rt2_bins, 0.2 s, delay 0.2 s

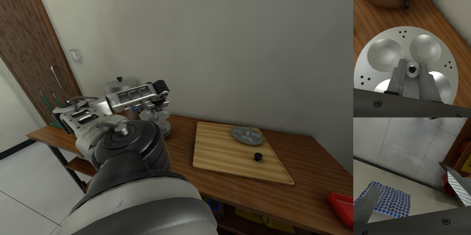R 303 -353 514, 0 0 -100, 0 100 0, 110. L 135 692 175, -9 64 -76, 99 13 0, 20. Base. Head 72 31. Camera 68 86 483, 27 82 -51, 95 -31 0

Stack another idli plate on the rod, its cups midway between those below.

0 128 128 128 128 128 128 0 128 128 113 127 127 128 255 128 128 128 128 128
